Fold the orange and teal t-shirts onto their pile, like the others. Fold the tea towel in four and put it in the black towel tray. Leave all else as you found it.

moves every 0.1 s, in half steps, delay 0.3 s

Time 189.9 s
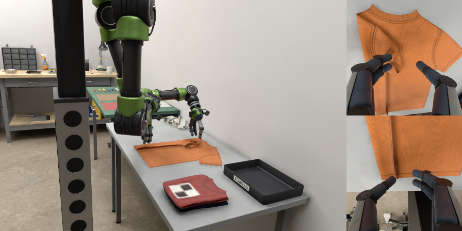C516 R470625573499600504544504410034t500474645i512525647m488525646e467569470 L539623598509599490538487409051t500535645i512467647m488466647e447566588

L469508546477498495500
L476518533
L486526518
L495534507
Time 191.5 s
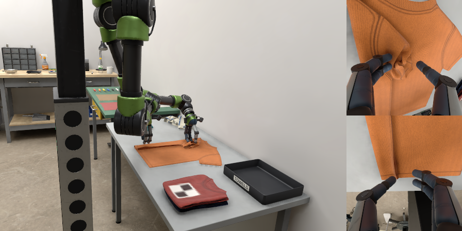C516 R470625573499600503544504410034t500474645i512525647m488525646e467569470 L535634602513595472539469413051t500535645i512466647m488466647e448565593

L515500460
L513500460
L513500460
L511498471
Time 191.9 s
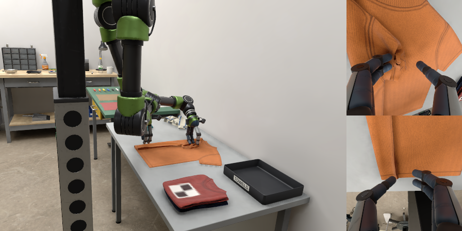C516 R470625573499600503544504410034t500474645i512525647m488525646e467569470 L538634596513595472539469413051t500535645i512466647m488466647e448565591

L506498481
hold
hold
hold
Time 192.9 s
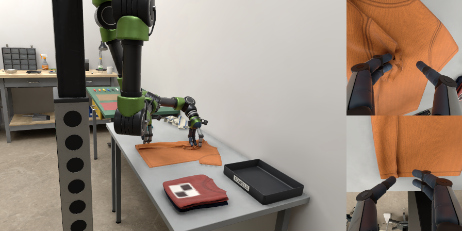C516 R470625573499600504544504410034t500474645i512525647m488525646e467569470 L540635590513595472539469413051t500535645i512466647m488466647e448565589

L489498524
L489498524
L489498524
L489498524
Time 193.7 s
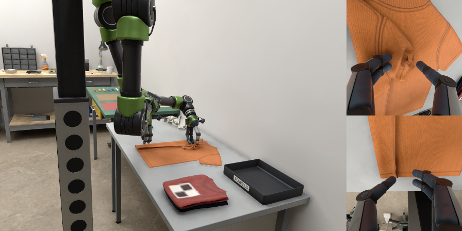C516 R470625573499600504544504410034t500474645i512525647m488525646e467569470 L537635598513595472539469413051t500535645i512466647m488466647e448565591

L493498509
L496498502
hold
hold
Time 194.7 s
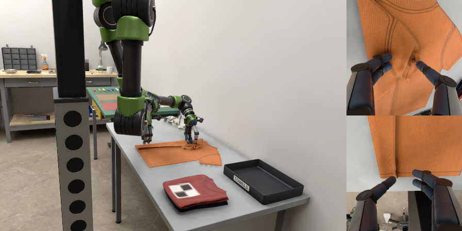C516 R470625573499600503544504410034t500474645i512525647m488525646e467569470 L535635601513595472539469413051t500535645i512466647m488466647e448565592

L493500511
L491498513
L491498513
L493498513
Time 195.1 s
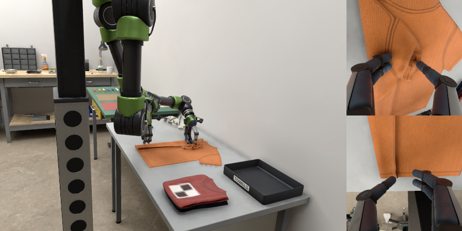C516 R470625573499600503544504410034t500474645i512525647m488525646e467569470 L535636602513595472539469413051t500535645i512466647m488466647e448565593

L493498513
L493498513
L491498513
L491500511
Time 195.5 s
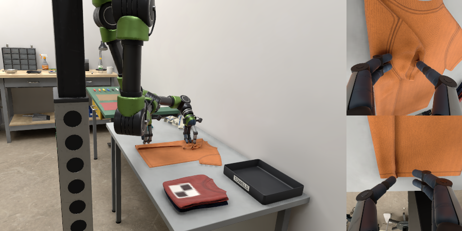C516 R470625573499600503544504410034t500474645i512525647m488525646e467569470 L534636604513595472539469413051t500535645i512466647m488466647e448565593

L493500509
hold
hold
hold
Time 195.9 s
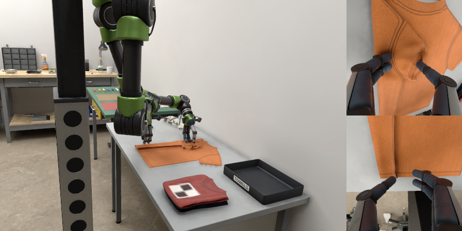C516 R470625573499600503544504410034t500474645i512525647m488525646e467569470 L533636606513595472539469413051t500535645i512466647m488466647e448565594

hold
R495504505498502498500t500502500i500498500m500499500 L502490500504500502500t500492500i500509500m500508500
R493508511t500511497i500491498m500492498 L504480503509500505500t500497500i500503500m500502500
R490510517496504498500t500503499i500497499m500498499 L507472505513500507500t500488497i500510498m500509498
R490512519496504498500t500512496i500491497m500490497 L509470507515500506500t500495500i500506500m500505500
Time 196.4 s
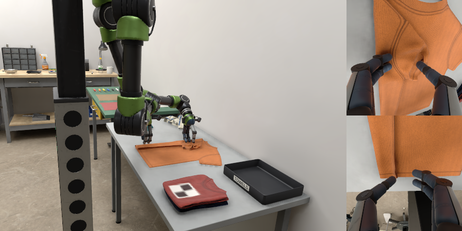C516 R470625573499600503544504410034t500474645i512525647m488525646e467569470 L532636607513595472539469413051t500535645i512467647m488466647e448565594

R488512520496504498500t500498501i500501501m500501501 L509470507517500506500t500496500
R490512517498504498500t500503500i500497500m500498500 L509472507517500506500t500498502i500504501m500503501
R488512520498504498500t500494503i500504502m500503502 L514480512515500506500t500497500i500503500m500504500
R486510522 L518490520515500506500t500493498i500506498m500506498
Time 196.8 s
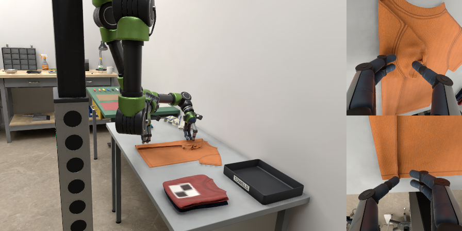C516 R468626576499600501542501409017t500483643i512518645m488518644e467569473 L534632608510597478540476411033t500525645i512476646m488474646e448565593

R487512524t500496501i500503501m500502501 L523500527513500505500t500499500i500501500m500503500
R487510526 L524504531513500505500t500496499i500504499m500503499
R487510526 L526504533513500505500t500502501i500498501m500499501
R487510526 L524504531513500505500m500499501
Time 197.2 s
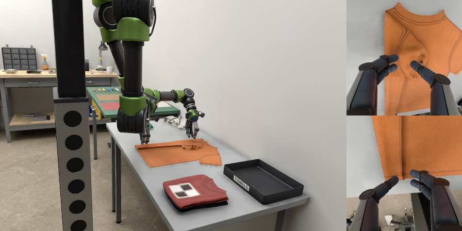C516 R467628579500600500541500409024t500479646i512520647m488520646e468569477 L536630611506599486540485410024t500520644i512481646m488479646e449564593

R487510526 L526504531513500505500
R487510526 L524506531512500503500
R487510526 L526504533514500502500
R487510526 L524506529512500503500
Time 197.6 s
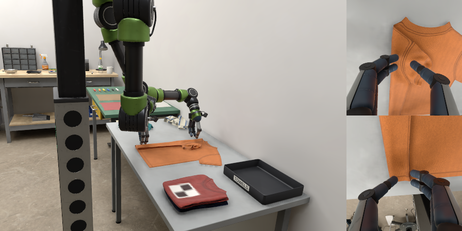C516 R465630584500600500540500409026t500478645i512521647m488521646e468569481 L540631616504600492541491409025t500522645i512480647m488479647e455562596

R488512520 L517508522510500503500
R490514515 L509512511504500503500
R493514511 L502514504
R495514509 L500514500
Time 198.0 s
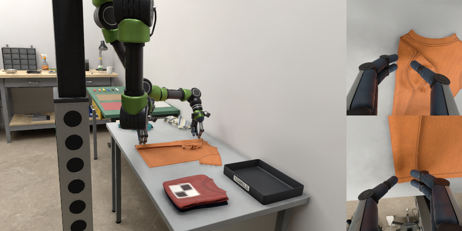C516 R463632588500600500540500409026t500478645i512521647m488521646e468569485 L544632621502600499541498409026t500522645i512479647m488479647e460560598

R497512504 L500510498500500502500
hold
R498502500
hold
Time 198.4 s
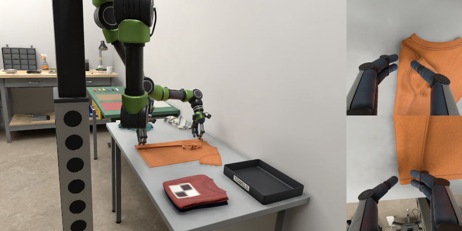C516 R462634590500600500540500409026t500478645i512521647m488521646e468569488 L544634622501600500541500409026t500522645i512479647m488479647e462558599

L498498498
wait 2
R500504498 L498504498
R500508498 L498508498
R500514498 L500512498
R500514498 L500514500
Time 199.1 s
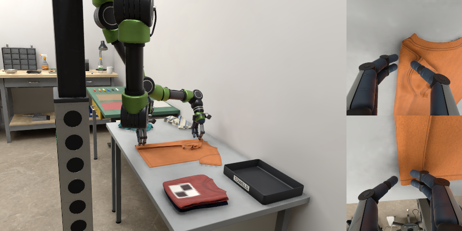C516 R462635590500600500540500409026t500478645i512521647m488521646e468569488 L544635622500600500541500409026t500522645i512479647m488479647e463558600

R500514498 L500514500
R500514500 L498514500
R500512500 L498512498
R500510498 L498508498
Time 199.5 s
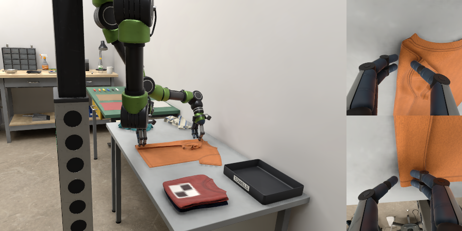C516 R462637590500600500540500409026t500478645i512521647m488521646e468569488 L544636623500600500541500409026t500522645i512479647m488479647e463557600

R498508498 L498508498
R498506498 L498506498
R498506498
hold
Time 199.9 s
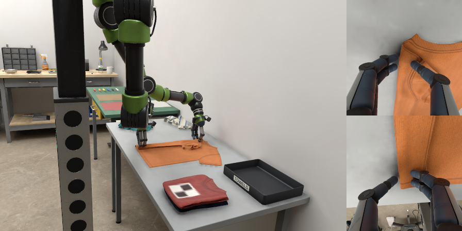C516 R462639590500600500540500409026t500478645i512521647m488521646e468569489 L544639623500600500541500409026t500522645i512479647m488479647e464557600

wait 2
R500504496t500501500i500499500 L500502496t500499500i500502499m500502499
R501504494t500505498i500496499m500497499 L499502494t500496499i500504499m500504499
R501504492t500501500i500500501m500501500 L501502492t500501500i500501500m500501500
R503502492t500503500i500498500m500498500 L501502492t500497499i500503499m500503499
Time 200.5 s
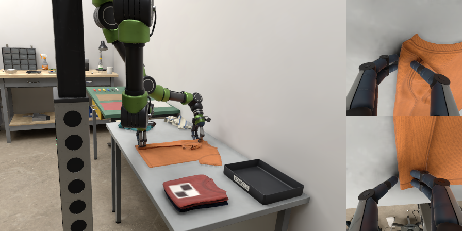C516 R462639590500600500540500409026t500478645i512521646m488521646e468569489 L544639623500600500541500409026t500522645i512479647m488479647e464557601

R501502492t500501501m500499501 Lt500494498i500505498m500505498
R503502490t500503501i500496501m500498501 L501502492t500492498i500507498m500507498
R501502490t500504501m500497501 L501500492t500493498
R503502490t500505500i500497501m500497501 L501500492t500495499i500504499m500504499
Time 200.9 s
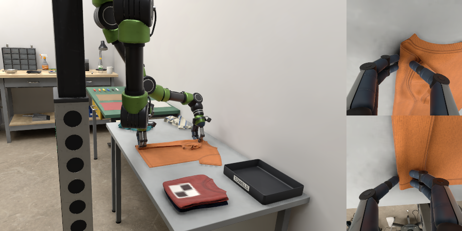C516 R462639590500600500540500409020t500481645i512518646m488518645e468569489 L545639622500600500541500409019t500518644i512482646m488482646e464557600

R501504490t500506500i500496500m500497501 L501498492t500496499i500504499m500504499
R501504492i500496501m500496501 L501498494
Rt500502499i500499500m500500501 L501498494t500498500i500503500m500503500
R499504494t500507498i500496499m500496499 Lt500498500i500503500m500503500
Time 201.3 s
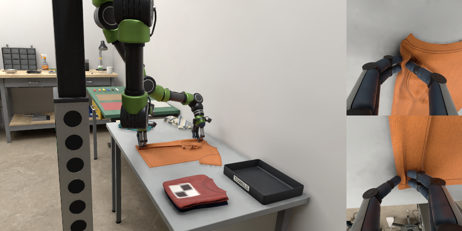C516 R463639589500600500540500409011t500485646i512514646m488514646e468569488 L545640621500600500541500409006t500511642i512488644m488488644e465557600

Rt500511495i500493497m500493497 Lt500497500m500503500
Rt500511495i500492497m500493497 Li500503499m500503499
Lt500497499m500504499
Lt500496499i500504499
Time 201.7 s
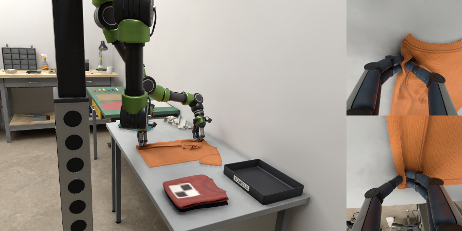C516 R463639588500600500540500409003t500490645i512511646m488511646e468569487 L545640620500600500541500409002t500509642i512491644m488490644e465557600

hold
hold
Lm500504499
hold
Li500504499
Lt500496499
Lm500504499
Lt500495498
Li500504499m500505499
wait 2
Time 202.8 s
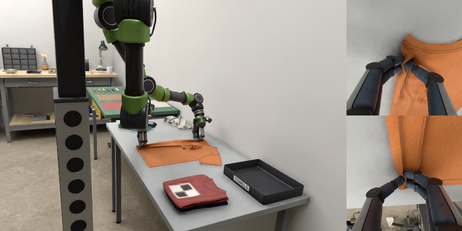C516 R463639588500600500540500409000t500493643i512508645m488509645e468569487 L545640620500600500541500409000t500508643i512492645m488492645e465557599

R499492494 L500490496t500495498i500505498m500505498
R501482492 L501480494
R503472490 L501470492
R503468490 L501466492
R503466490t500506498 L501466490
R503468490 L501468492
R501476492 L501476494
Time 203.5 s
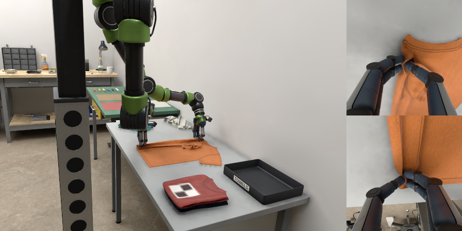C516 R463638587500600500540500409000t500494643i512508645m488508645e468569486 L546638620500600500541500409000t500508643i512493645m488492645e464557599

L502484496
hold
hold
hold
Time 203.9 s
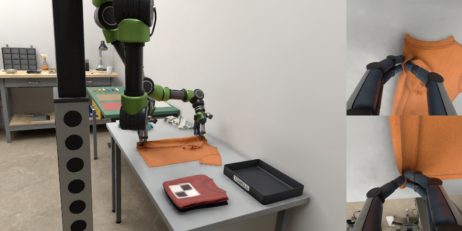C516 R464633586500600500540500409000t500494643i512508645m488509645e468569484 L546633619500600500541500409000t500508643i512493645m488492645e463558598

hold
L498498498
R500496498 L498496498
R501484494504500502500 L501486492502500498500
R505470487508500503500 L503472488501500494500
R506458481511500505500 L506462481503500492500
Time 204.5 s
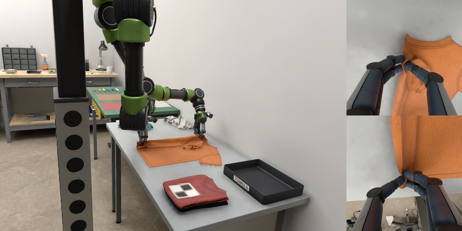C516 R464632586500600500540500409000t500494643i512508645m488509645e468569484 L546632619500600500541500409000t500508643i512493645m488492645e463558598

R508452479511500505500 L506456479503500492500
R507450477511500505500 L506454479505500491500
R506450479513500505500 L506454479505500491500
R508450479513500505500 L506454479505500491500
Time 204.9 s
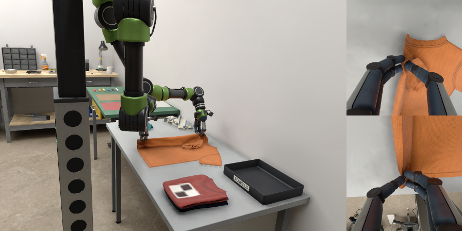C516 R465628584499600504540504409000t500494643i512508645m488509645e468569481 L547628617503600501541500409000t500508643i512493645m488492645e461559597

R508450479513500505500 L508454479503500492500
R509452475513500507500 L507454475505500491500
R512452468513500507500 L509456471505500491500
R514452464513500507500 L512458466507500491500
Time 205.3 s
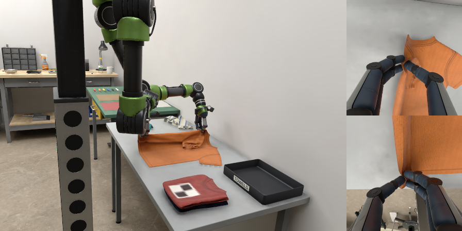C516 R466620581496599510540511409000t500494643i512508645m488509645e467569474 L548621614507600504541500409000t500508643i512493645m488492645e458561594

R514452462515498506500 L514458464507500493500
R516452462515500506500 L514458464507500493500
R514454462515500506500 L512458464507500493500
R516454462515500506500 L512458464505500491500
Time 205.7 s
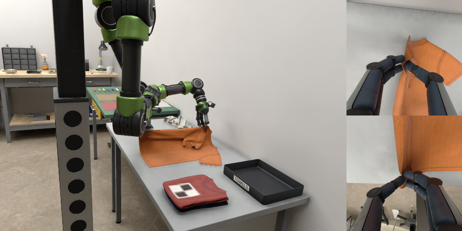C516 R468613577493598517540519410000t500494643i512508645m488509645e466569468 L550615610512599507541501409000t500508643i512493645m488492645e456562592

R514456464515500506500 L512460466505500491500
R509466473 L509470475
Rm500495498 L504482485
hold
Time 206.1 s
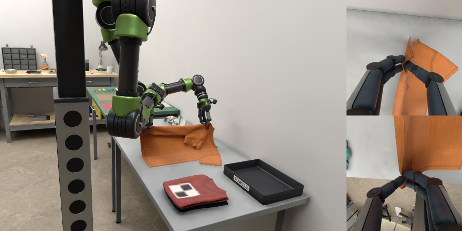C516 R470606572489596525539527412000t500494643i512508645m488509645e464568460 L552608605516598510541503409000t500508643i512493645m488492645e455563589

hold
Rt500506497
hold
hold
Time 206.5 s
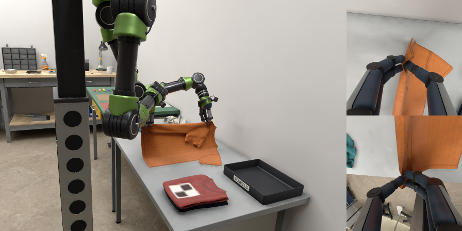C516 R472602569488595528539531413000t500494644i512508645m488508645e462567456 L553606602518598511541503409000t500508643i512493645m488492645e454563588

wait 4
L498498500502500500500
hold
L498498498
hold
hold
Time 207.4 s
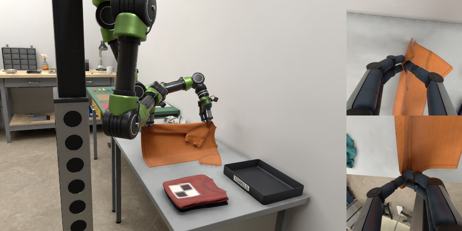C516 R472602569488595528539531413000t500494643i512508645m488508645e461567456 L553606602518598511541503409000t500508643i512493645m488492645e454563588

hold
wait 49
R508500479496498500500 L508500481502500500500
R517500458494498503500 L515500460506500499500
R527500438490498503500 L523498443508500499500
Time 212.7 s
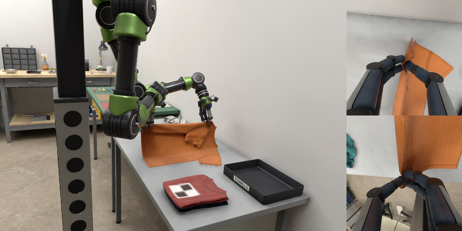C516 R472602569488595528539531413000t500494643i512508645m488508645e461567456 L553606602518598512541504409000t500508643i512493645m488492645e454563588

R530498430490498503500 L526498434510500499500
R530498428488498503500 L526498432510500499500
R530500430488498503500 L526500434510500499500
R528514432490498503500 L527510436508502499500
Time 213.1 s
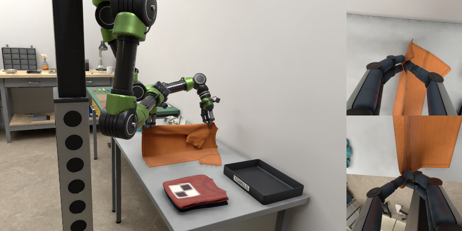C516 R474602563486596525539529412000t500494643i512508645m488508645e459566454 L556606597518597514541506409000t500508643i512493645m488492645e455563586

R528528434491498505500 L525524439506502501500
R528540434493498505500 L525534439506500501500
R528546434493498505500 L523540439506500501500
R526548434 L525540439506500501500
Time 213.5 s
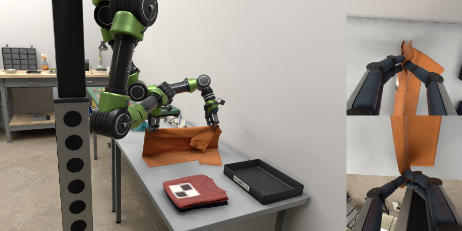C516 R479603552484597520539525411000t500494643i512508645m488508645e454564451 L560606587518596519541511409000t500508643i512493645m488492645e458563583

R527550436494498503500 L525540439506500501500
R527550436494498503500 L523542439504500502500
R527548436495498505500 L523540441504500502500
R525546441497498504500 L522540445504500502500
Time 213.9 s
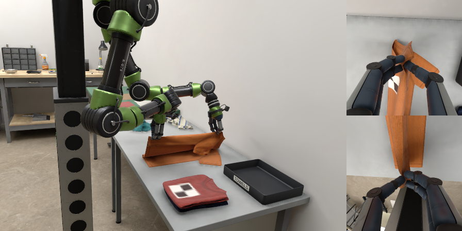C516 R484610542481597517539523411000t500494643i512508645m488508645e446563451 L564613578517596523541514410000t500508643i512493645m488492645e461561580

R522546445498498504500 L520538449506500501500
R520544449500498504500 L518538451
R518544449502496504500 L517538454506502499500
R518544451 L519538455504502500500
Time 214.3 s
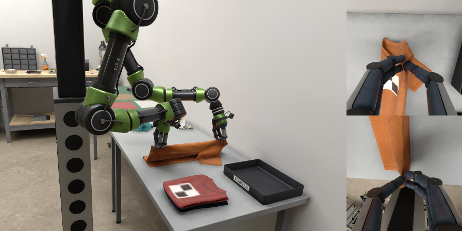C516 R488618533479597515540522411000t500494643i512508645m488508645e440562455 L568619569515596525540517410000t500508643i512493645m488492645e466559576

R518544451504496503500 L517538456504500500500
R520544451 L519536455504500500500
R520544451504496503500 L517538456504500502500
R520544451 L517538454506500501500
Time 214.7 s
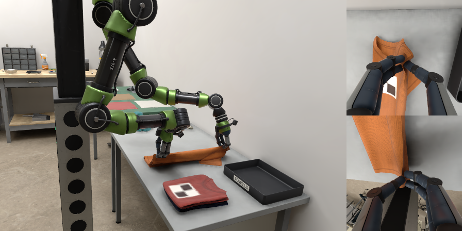C516 R491625525476596515541524412000t500494643i512508645m488508645e436562460 L571625562515595528540520411000t500508643i512493645m488492645e470556573

R519542453502496504500 L517536458
R512530466 L512526468
hold
R501506492500500500500
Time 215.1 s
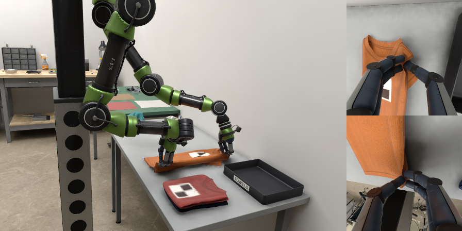C516 R495632517474595517542527413000t500494643i512508645m488508645e436563467 L574632555514594531540523411000t500508643i512493645m488492645e477552569

hold
hold
hold
hold
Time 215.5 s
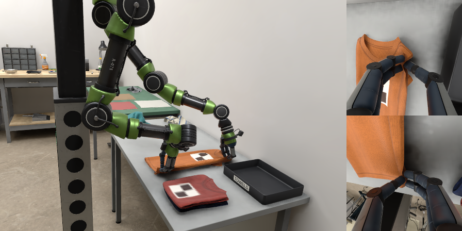C516 R496635514473595518542528414000t500494643i512508645m488508645e437564471 L576634552514594532540524412000t500508643i512493645m488492645e481548566

L498498500
R498500498 L498500498500502498500
R500502496498500498500 L499502494499502494500
R503506492496500498500 L501504490499502490500
R503508490 L501506488497502488500
R505508487496500498500 L503506488496502486500
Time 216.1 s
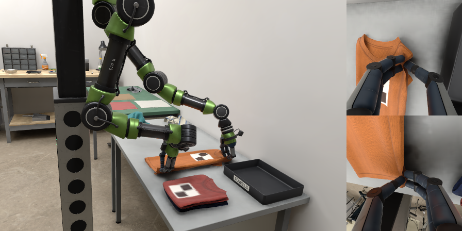C516 R496635514473595518542528414000t500494643i512508645m488508645e437564471 L576634552514594532540524411000t500508643i512493645m488492645e481548566

R505508487496500498500 L503508488496502486500
R503506488496500497500t500504498i500496499m500497499 L503506490496502486500t500496499i500503499m500503499
R503504490494500497500t500496500i500503500m500503500 L501502492495502489500t500503501i500496501m500496500
R501500492494500497500t500487502i500510502m500510502 L501498494t500511502i500489501m500489501
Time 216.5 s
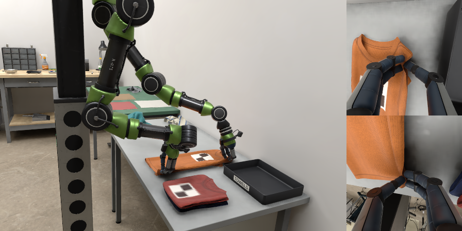C516 R497636512474595516542526413000t500494643i512508645m488508645e437564472 L577635550520593530540520411000t500508643i512493645m488492645e479549566

R501498494494500497500t500485502i500513502m500512502 L500498496495500493500t500514502i500487501m500487501
R500498496494500497500i500510501 L500498496493500495500i500490501
R500498496494500497500 L500498496493500493500
R500498496492500497500 L500496496493500495500
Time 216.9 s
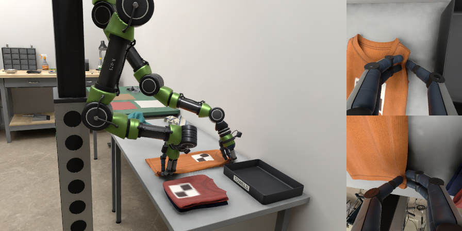C516 R498637510475596513543523412010t500486644i512513646m488514646e437564472 L577636548525593528540516410011t500514644i512486646m488486646e477551566

R502498496492500497500m500501500 L500498496493500495500
R502498496492500497500 L500496496493500495500
R502498496494500497500 L500498496493500493500
R500492496493500495500 L498492496
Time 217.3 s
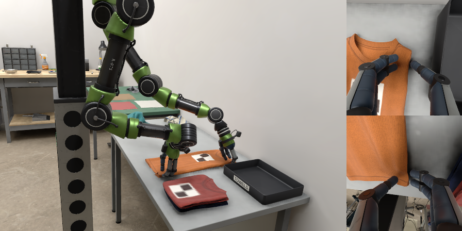C516 R498637509477597510543519412025t500478645i512521647m488520647e437564471 L578636548528593525541512409026t500522645i512479646m488479646e475552567

R500482498 L493482495496500497500
R502472498495500495500 L491470495496500498500
R504466500495500495500 L489464493496500500500
R504464500495500495500 L489464495496500502500
